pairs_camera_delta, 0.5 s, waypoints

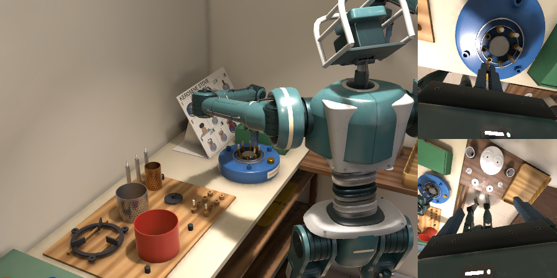R 611 -368 1939, 3 89 46, 99 -8 9, 110. L 181 14 2041, 2 89 45, 49 -41 77, 6. Base. Camera 1101, -3 -89 -46

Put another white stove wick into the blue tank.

R: position x=+0 y=+0 z=-1 | L: position x=+4 y=+4 z=+7 rotation rx=+0.3 ry=+0.1 rz=-0.1 grip=-3 | base forward=+0 left=+0 turn_left=+0.0
